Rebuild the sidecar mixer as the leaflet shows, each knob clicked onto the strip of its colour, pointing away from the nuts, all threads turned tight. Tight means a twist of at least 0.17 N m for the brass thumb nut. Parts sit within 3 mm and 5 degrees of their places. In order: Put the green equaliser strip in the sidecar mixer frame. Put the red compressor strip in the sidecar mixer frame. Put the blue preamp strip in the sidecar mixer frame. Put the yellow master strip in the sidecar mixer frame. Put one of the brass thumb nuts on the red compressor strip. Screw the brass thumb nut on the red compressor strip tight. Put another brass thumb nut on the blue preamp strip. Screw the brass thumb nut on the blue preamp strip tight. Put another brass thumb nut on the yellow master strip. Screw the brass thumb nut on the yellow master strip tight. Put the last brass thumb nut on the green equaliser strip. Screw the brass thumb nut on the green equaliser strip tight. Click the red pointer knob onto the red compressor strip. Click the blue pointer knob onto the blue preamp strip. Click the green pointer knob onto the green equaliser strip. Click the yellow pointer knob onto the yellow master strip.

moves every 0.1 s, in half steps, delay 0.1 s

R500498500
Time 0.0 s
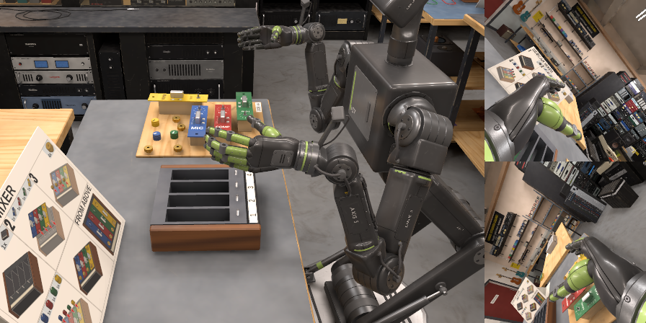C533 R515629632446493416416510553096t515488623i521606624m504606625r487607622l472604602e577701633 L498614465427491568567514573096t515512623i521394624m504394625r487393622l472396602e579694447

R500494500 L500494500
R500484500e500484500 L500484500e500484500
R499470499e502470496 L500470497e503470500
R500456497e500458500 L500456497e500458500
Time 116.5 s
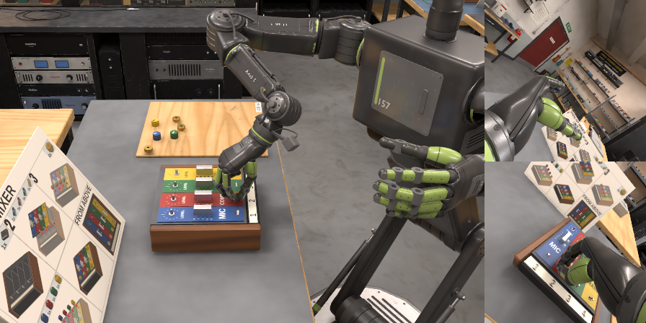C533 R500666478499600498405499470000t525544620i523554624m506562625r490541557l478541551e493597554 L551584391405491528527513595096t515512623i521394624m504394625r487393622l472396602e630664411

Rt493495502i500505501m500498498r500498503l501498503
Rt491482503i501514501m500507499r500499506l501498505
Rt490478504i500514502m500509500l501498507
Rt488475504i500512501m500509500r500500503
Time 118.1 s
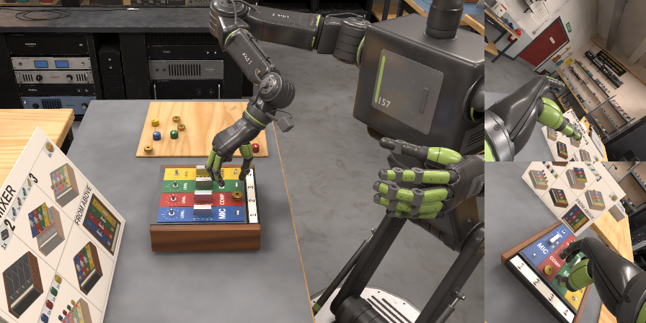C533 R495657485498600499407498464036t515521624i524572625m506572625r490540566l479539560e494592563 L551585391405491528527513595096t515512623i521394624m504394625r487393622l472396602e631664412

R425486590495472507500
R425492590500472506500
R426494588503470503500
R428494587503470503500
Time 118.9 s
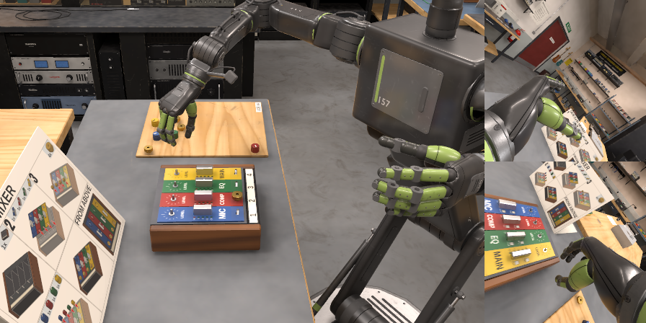C533 R459655527494600498433494426037t515521624i524572625m506573625r490540566l479539560e520600610 L550584392405491528527514595096t515512623i521394624m504394625r487393622l472396602e631664412

R430504593506470500500
R432510591503468497500
R433516590503468494500
R442536579502474493500
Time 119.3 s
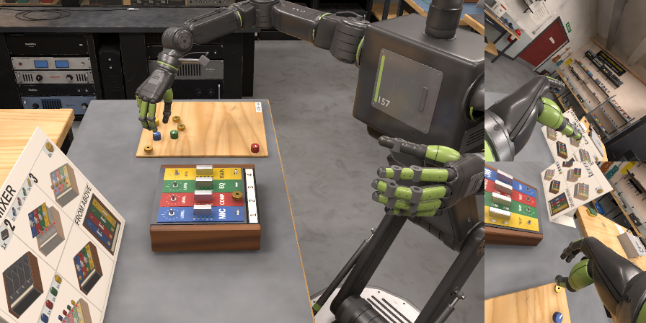C533 R446657545496600499449498414037t515521624i524572625m506573625r490540566l479539560e520600610 L550584392405491528527513595096t515512623i521394624m504394625r487393622l472396602e631664412

R456560561500480494500e462496461 Le499500499
R475570538500486497500
R491564517
R503546503501500501500
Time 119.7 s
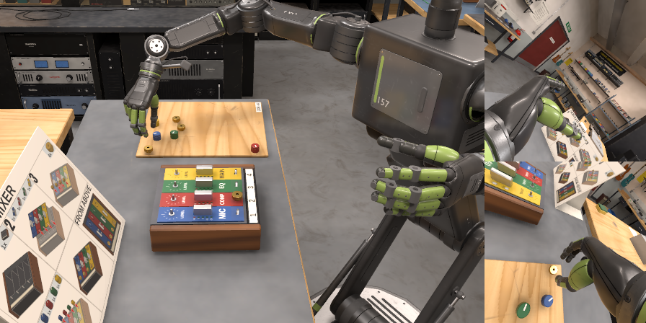C533 R437671557501600499461500408037t515521624i524572625m506573625r490540566l479539560e513600603 L550584392404491528527513595096t515512623i521394624m504394625r487393622l472396602e631664411

hold
hold
R503496500
hold
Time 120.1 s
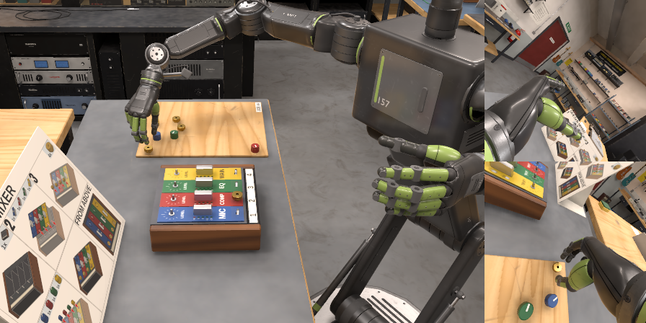C533 R437675557500600500461500408037t515521624i524572625m506573625r490540566l479539560e512602602 L550584392405491528527514595096t515512623i521394624m504394625r487393622l472396602e631664411

R500510494
R498526486t500503500i500498500m500498500
R498534489t500505500i500495500m500495500
R500532494t500505500i500495500m500495500
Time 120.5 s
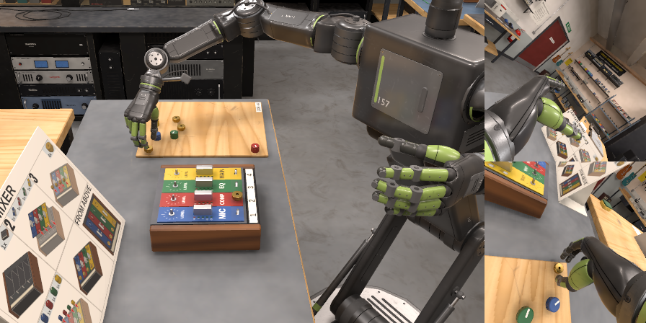C533 R437679555500600500461500408034t515522624i524571625m506571625r490540566l479539560e510603600 L550584392404491528527514595096t515512623i521394624m504394625r487393622l472396602e631664411

R501520499t500505500i500495500m500495500
R503506500t500504500i500495500m500495500
Rt500504500i500495500m500495500
Rt500504500i500495500m500495500
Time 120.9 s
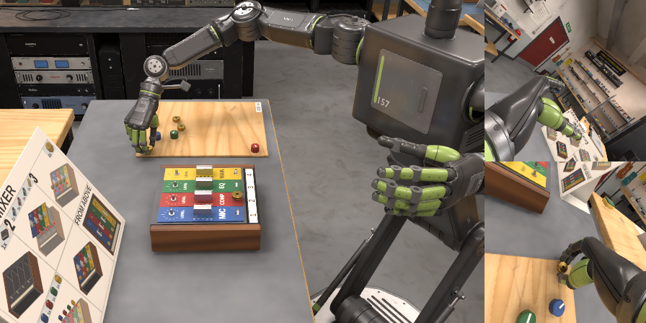C533 R436683555500600500461500408022t515528624i524565625m506565625r490540566l479539560e509605598 L550584392405491528527514595096t515512623i521394624m504394625r487393622l472396602e631664411

Rt500499500i500494500m500499500
Rt500504499i500498499m500498499
Rt501511497i499497498m500496498r500500498l500501498
Rt502514496i499497498m500495498r500500497l501500497
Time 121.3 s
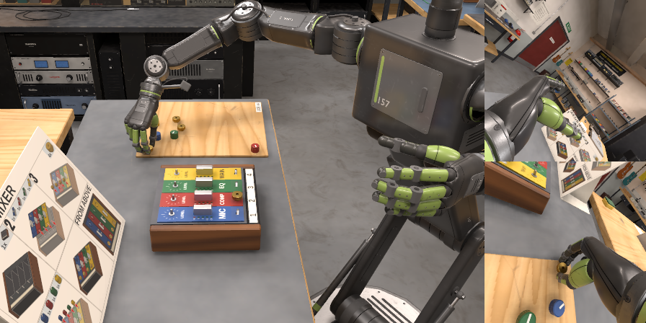C533 R436683555500600500461500408019t515528625i524562626m506563625r490540566l479539560e509605598 L550584392405491528527513595096t515512623i521394624m504394625r487393622l472396602e631664411

Rt501511497m500496498l501501497
Ri499494499m499495498r500500497l501501497
R504496499m499494498r500500497
R504494496l500500498
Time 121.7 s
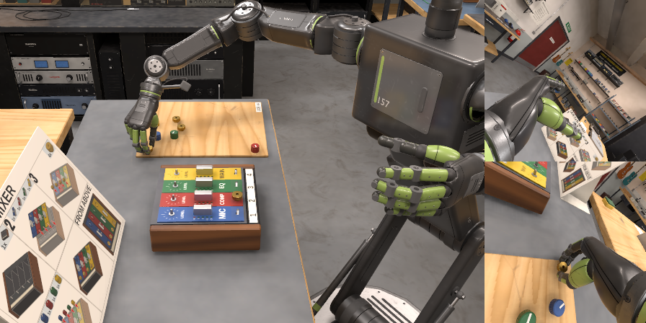C533 R437683555500600500461500408018t515530624i524563626m506563625r490540561l479540555e509605598 L550584392405491528527513595096t515512623i521394624m504394625r487393622l472396602e631664411

Rt501510497i499494498r500500497l500500498
Rt501511497l500500498
Rr500501497l500501498
Rt501512497l500501498
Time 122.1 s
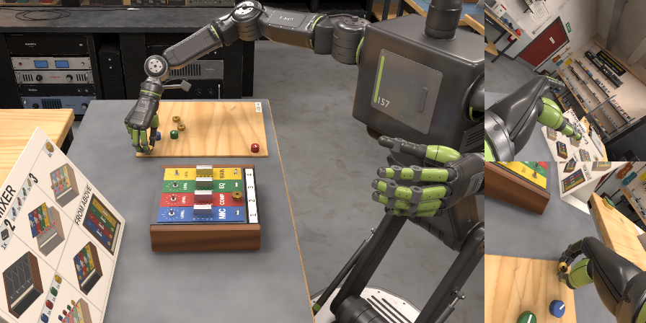C533 R437683555500600500461500408017t515530624i524562625m506562625r490540559l479540553e509604598 L550584392405491528527513595096t515512623i521394624m504394625r487393622l472396602e631664411

R503488500i499494498
R503458500t502513497r500501499l500501499
R504424499501498501500l500501499
R507400496501496504500t502514496i499493498m500494497r500501499
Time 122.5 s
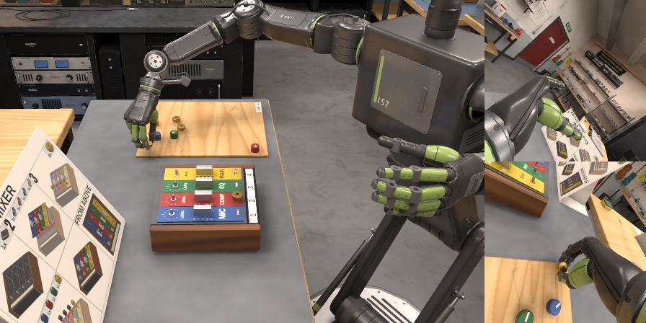C533 R437675555500600500461500408017t515530624i524562625m506562625r490542557l478542551e511602601 L550584392405491528527513595096t515512623i521394624m504394625r487393622l472396602e631664411

R516398485502492511500m500493497r499501499
R536422462503476530500
R554452440503460548500
R565472428506452554500
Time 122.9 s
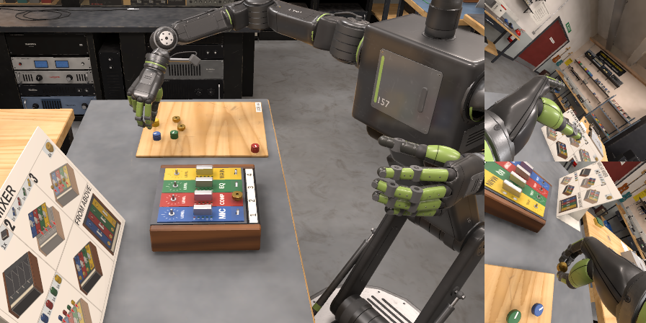C533 R441659549483599501474496404017t515530624i524562625m506562625r490542556l478542551e517600607 L550584392405491528527514595096t515512623i521394624m504394625r487393622l472396602e631664411

R568482423507450550500
R569488419508446541500
R571490414513444532500
R571492409515442519500
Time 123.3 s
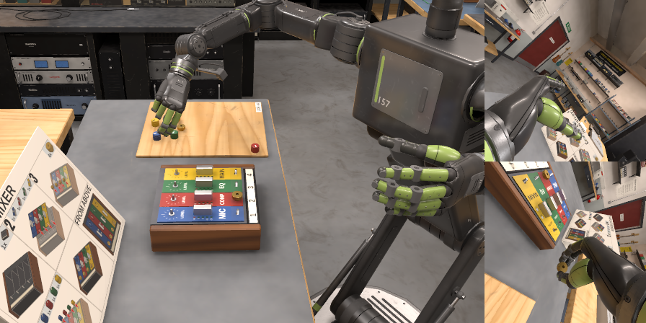C533 R454655532451587493514500401017t515530624i524562625m506562625r490542556l478542551e523602613 L550584392405491528527514595096t515512623i521394624m504394625r487393622l472396602e631664411

R573494407518440508500e454482458 Le499500499
R573496407517440504500e446476446
R568494409518442505500e445472439
R570498410517442507500
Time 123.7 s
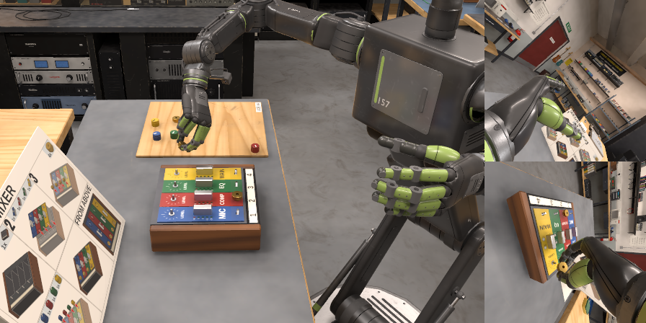C533 R469654511450584481555515418017t515530624i524562625m506562625r490542556l478542551e514598605 L550584392404491528527513595096t515512623i521394624m504394625r487393622l472396602e630664411

R571498409515440505500
R570500410518440502500
R564500410521442497500e446472384
R558500412528444483500
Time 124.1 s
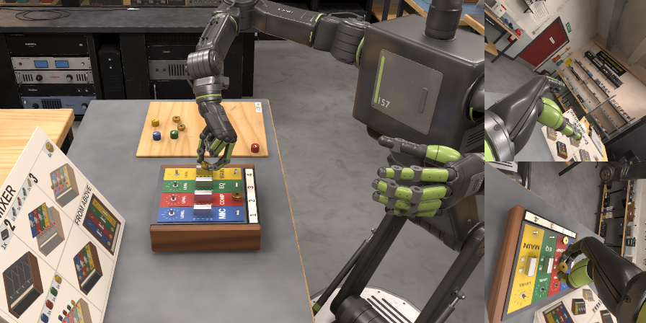C533 R486655488460587472587526459017t515530624i524562625m506562625r490542556l478542551e499592580 L550584392404491528527513595096t515512623i521394624m504394625r487393622l472396602e630664411

R554500416535448473500
R549504420540452467500
R543506429538456468500
R535512444533464473500e512518352
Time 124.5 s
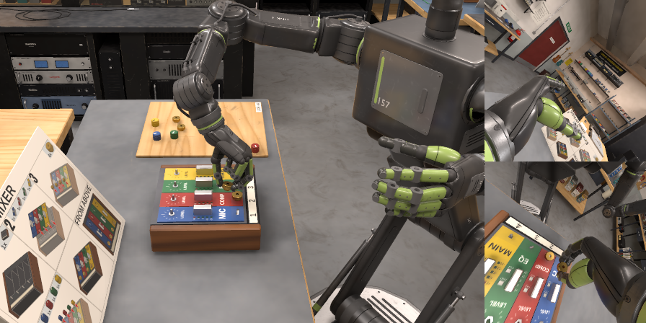C533 R496656472487598486599513496017t515530624i524562625m506562625r490542556l478542551e493591552 L550584391404491528527513595096t515512623i521394624m504394625r487393622l472396602e630664411

R526516463524476481500
R514508485512488489500
R504500499
hold
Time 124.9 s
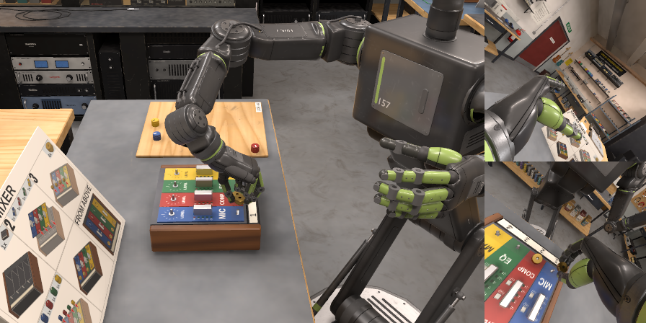C533 R502659465501600500599499512017t515530624i524562625m506562625r490542556l478542551e496595529 L551585391404491528527513595096t515512623i521394624m504394625r487393622l472396602e631664411

Rt500513496m500494498r500501500
hold
hold
hold
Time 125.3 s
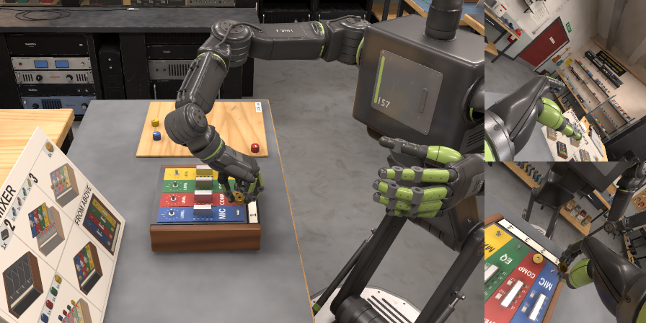C533 R502659465500600500599500512017t514530624i524562625m506562625r490543556l478542551e496595529 L551584391405491528527513595096t515512623i521394624m504394625r487393622l472396602e631664411

hold
R500500506
R498500507
hold
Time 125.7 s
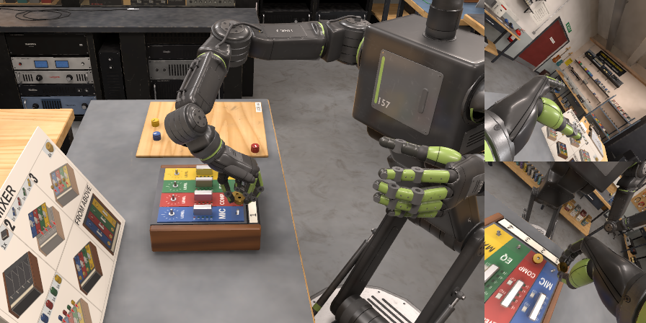C533 R501659466500600500599500512017t514530624i524562625m506562625r490543556l478542551e496595529 L551584391405491528527513595096t515512623i521394624m504394625r487393622l472396602e631664411

hold
Rt503513496
hold
hold
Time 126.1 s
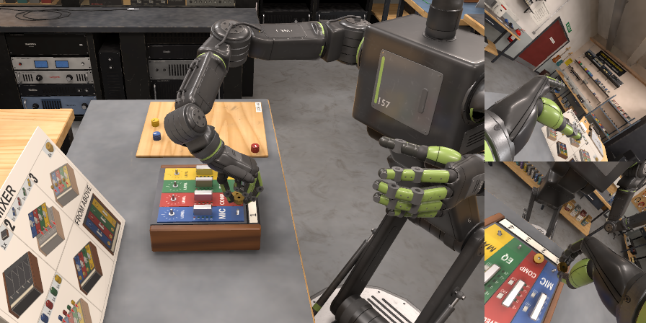C533 R501659466500600500599500512017t515530624i524562625m506562625r490543556l478542551e496596529 L551584391405491528527513595096t515512623i521394624m504394625r487393622l472396602e631664411

R500514506
R498530507
R497528506
R500518503
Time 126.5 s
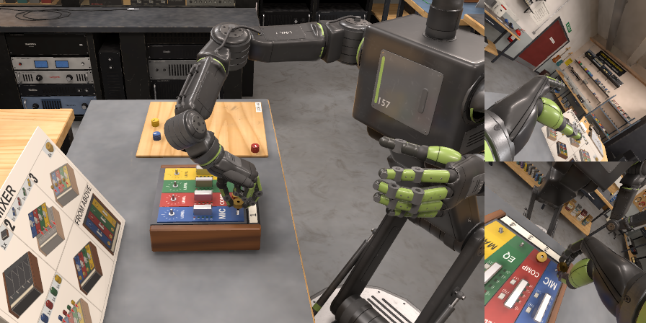C533 R501663466500600500599500512017t515530624i524562625m506562625r490543556l478542551e496598529 L551584391405491528527513595096t515512623i521394624m504394625r487393622l472396602e631664411

R501508501
hold
hold
R501502504
R501508504501508501500
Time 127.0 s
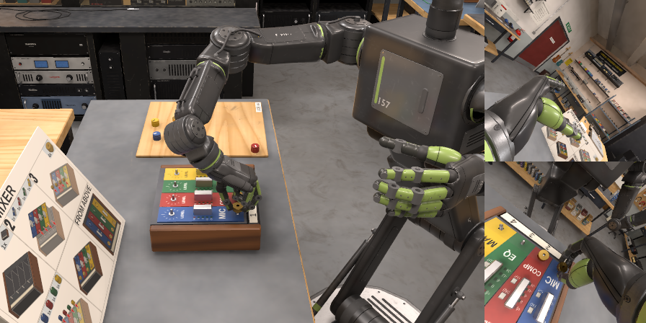C533 R501665466500600500599500512017t515530624i524562625m506562625r490543556l478542551e496599529 L551584391405491528527513595096t515512623i521394624m504394625r487393622l472396602e631664411

R501506501501546501500e492494536
R500500503501588501500
R501500504500606500500e486484598
R501500504500610500500
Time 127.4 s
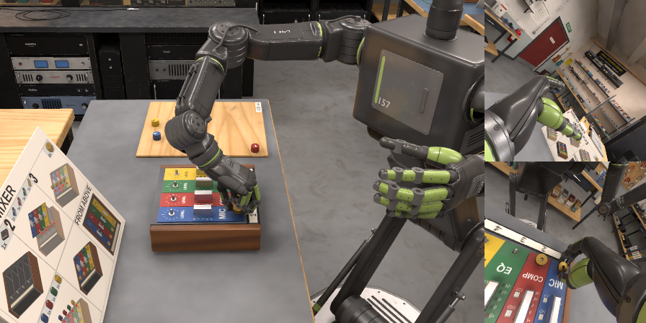C533 R501666466499600501598501478017t515530624i524562625m506562625r490543556l478542551e494598537 L551584391405491528527513595096t515512623i521394624m504394625r487393622l472396602e631664411

R501500504500606500500e500468584
R503502503499600501500
R501502501500582500500e510442532
R501500501499560499500
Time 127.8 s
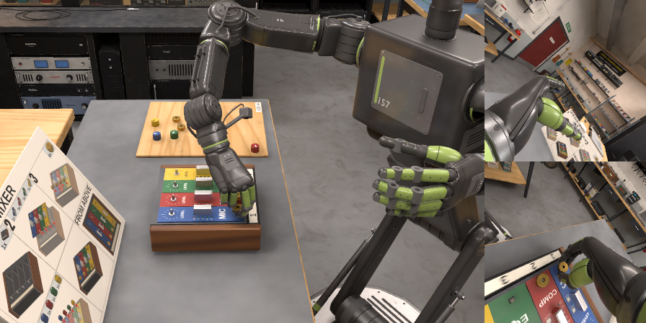C533 R500667467499600501553501415017t514530624i524562625m506562625r490543556l478542551e494591555 L551584391405491528527513595096t515512623i521394624m504394625r487393622l472396602e631664411

R501502501500550500500
R503502500500546500500
R501502501501544501500e528416448
R501502504501536501500e525436456
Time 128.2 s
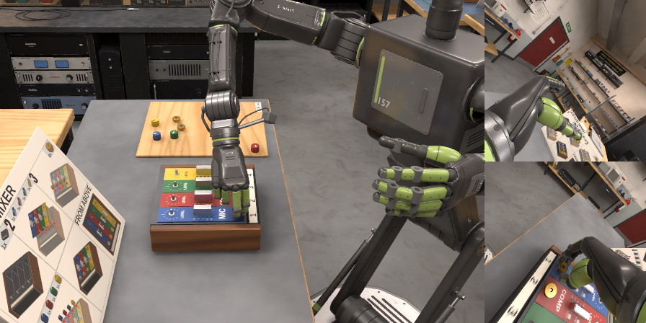C533 R500666466500600500510500401017t514530624i524561625m506562625r490543556l478542551e498572550 L550584392405491528527513595096t515512623i521394624m504394625r487393622l472396602e630664411

R503502503501526501500e511472479
R503502503501522499500
R503502503501522499500e494514508
R503502503501524501500
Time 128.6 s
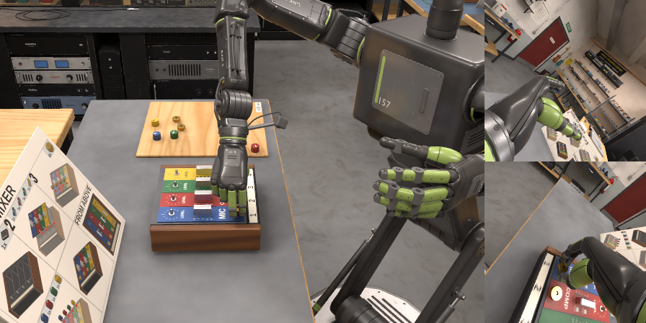C533 R501666466500600500492500400017t514530624i524561625m506562625r490543556l478542551e500569548 L551584391405491528527513595096t515512623i521394624m504394625r487393622l472396602e631664411

R503502503501524501500
R501502504501522501500
R500502503501522501500t505514497i498493498
R501502501501522501500
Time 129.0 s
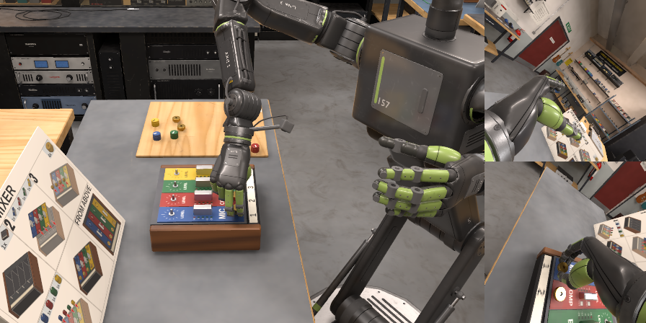C533 R501666467500600500475501403017t514530624i524562625m506562625r490543556l478542551e497575553 L551584391405491528527513595096t515512623i521394624m504394625r487393622l472396602e630664411

R501502504501534501500
R501502504501564501500
R500504503501592501500
R500504503501606501500e497522422
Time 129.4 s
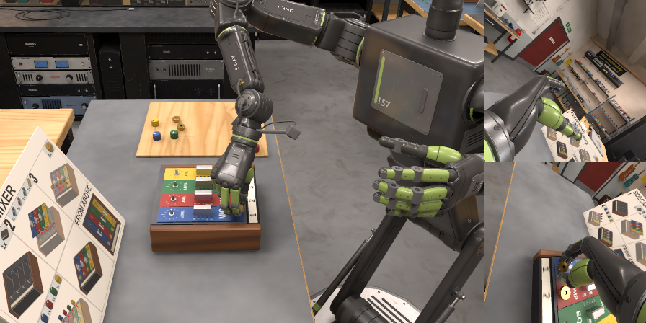C533 R501666467500600500447501415017t515531624i523562625m506562625r490543556l478542551e496580553 L551584391405491528527513595096t515512623i521394624m504394625r487393622l472396602e630664411

R499502501501610501500
R499502501503612500500t501513496e512518397
R498502504504612502500
R498502504504610502500e522522408
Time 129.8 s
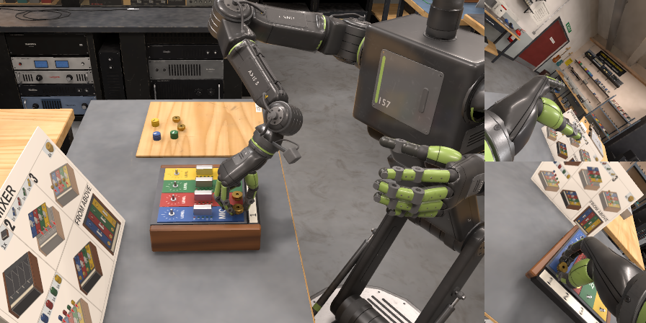C533 R501666466501600499400501491017t515529625i523561625m506561625r490543556l478542551e497586530 L551584391405491528527513595096t515512623i521394624m504394625r487393622l472396602e630664411

R498502504503604500500t502510497i499495498m500497498e524514422
R498498504503580500500t501503500i500499500m500499500
R500496503503552500500t501499500i500502500m500502500
R500496503501524501500t501497500i500504500m500504500
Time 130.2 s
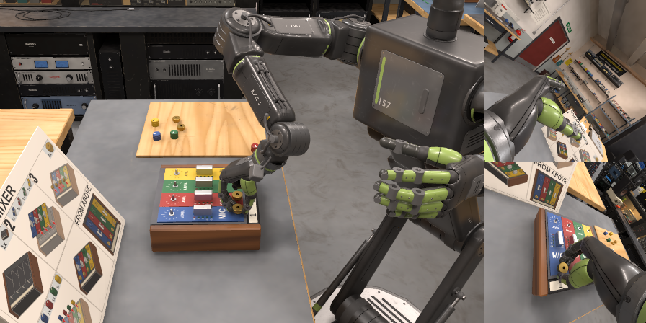C533 R501666466501600499414501551018t514528624i523561625m506561625r490543556l478542551e500588520 L551585391405491528527513595096t515512623i521394624m504394625r487393622l472396602e630664411

R501498504t501496500i500507500m500506500
R501498504t501495499i500508500m500507500r500500503l500500503
Rt501497500r500498506l501498505
Rt500499500r501496505l501497506
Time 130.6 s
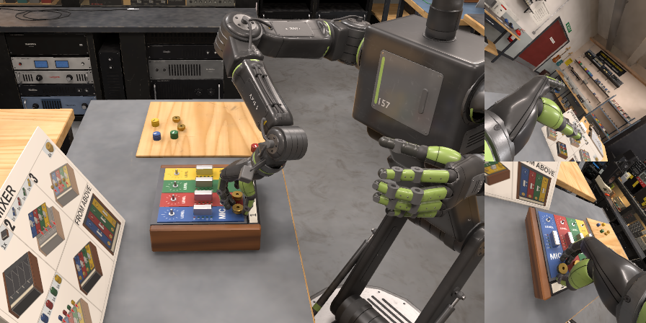C533 R501666467500600500420500560029t515524625i523568625m506568625r490543557l478542552e501589519 L551584391405491528527513595096t515512623i521394624m504394625r487393622l472396602e630664411

R501498501500494500500t500501500r500498505l500499503
R503498500500476500500r500499504l500500502
R504496502500452500500r500501503l500500502
R503496503499424499500r500500502l501499503e488474543
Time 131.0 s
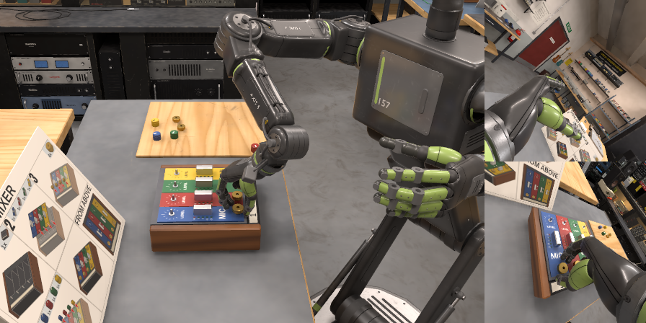C533 R501666466500600500415500553032t515523624i523570625m506570625r490540564l478540557e500588519 L551584391405491528527513595096t515512623i521394624m504394625r487393622l472396602e630664411

R500498503499404499500
R500498503499396499500r500500501e483478574
R503500503499396499500
R503498503497398500500e488488589
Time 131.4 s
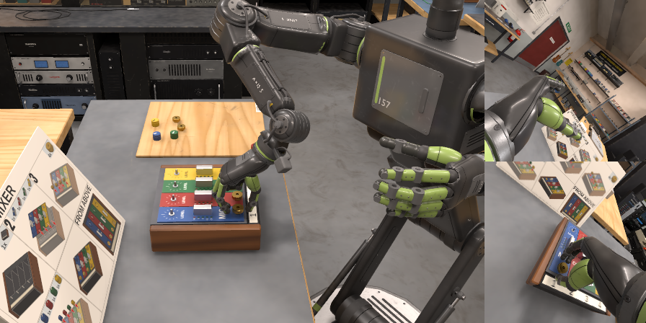C533 R501666466501600501401501489032t515523624i523570625m506570625r490540566l479539560e497583532 L551584391405491528527513595096t515512623i521394624m504394625r487393622l472396602e631664411

R501498501497398500500
R501496501499396499500e499488579
R501496501499406499500
R501498501497426500500
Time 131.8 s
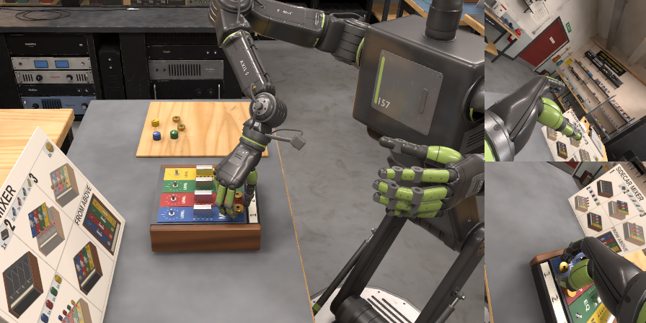C533 R501666466500600502445501417032t515523624i523570625m506570625r490540566l479539560e496579552 L551584391405491528527513595096t515512623i521394624m504394625r487393622l472396602e630664411

R501498501499442499500e511466503
R501498501499448499500e520442474
R500496500499454499500e522444461
R497496500497464500500
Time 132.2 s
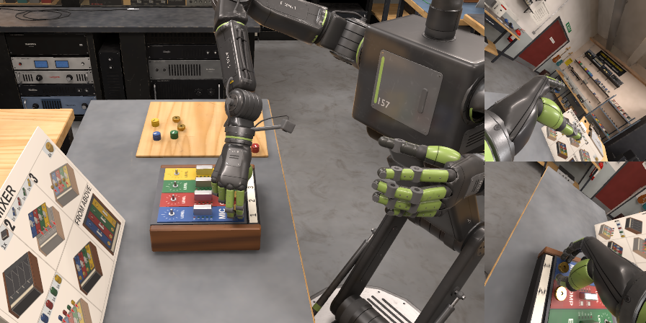C533 R501667467500600501483501402032t515523624i523570625m506570625r490540566l479539560e498572551 L550584391405491528527513595096t515512623i521394624m504394625r487393622l472396602e630664411

R497496500497472500500
R501498501500474500500
R503500503500472500500
R501498504499472501500e483566532
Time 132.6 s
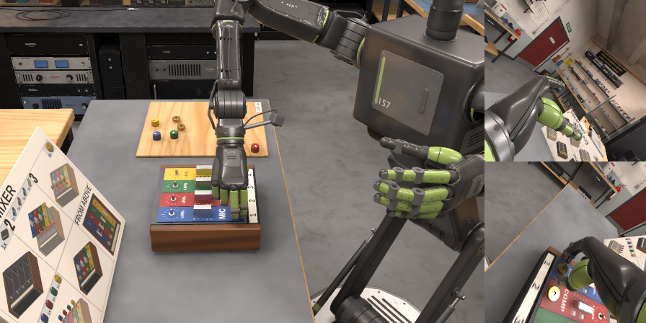C533 R501666466500600501506501400032t515523624i523570625m506570625r490540566l479539560e497575553 L551584391405491528527513595096t515512623i521394624m504394625r487393622l472396602e630664411

R503498503499474501500
R501498501500472500500e489558515
R501498501500454500500e488580508
R500498503500432500500
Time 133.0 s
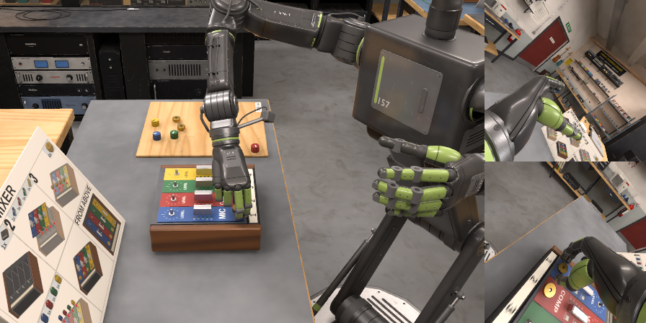C533 R501666466500600501527501404032t515523624i523570625m506570625r490540566l479539560e494588558 L551584391405491528527513595096t515512623i521394624m504394625r487393622l472396602e631664411

R500498503499416499500t500505500i501497500m500496500
R501498501497404500500
R501498501499398501500i500497500m500496500
R501498501500396500500t500504500i500496500m500496500e506516403
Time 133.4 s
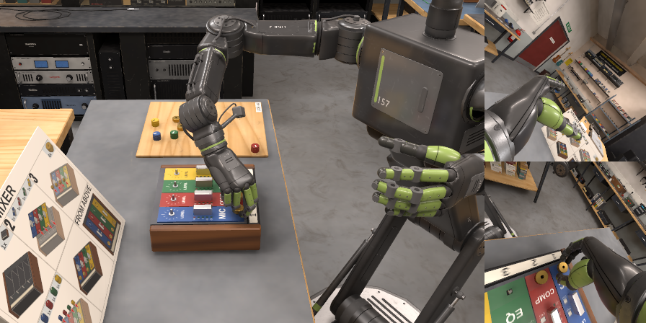C533 R501666467500600500577500436026t515527624i524568625m506567625r490540566l479539560e493602552 L550584391404491528527513595096t515512623i521394624m504394625r487393622l472396602e631664412

R501498501500402500500t500504500m500496500
R501498501501422501500t500501500i500496500m500496500
Rt500499500i500496500m500501500
R500500503500530503500e495494524
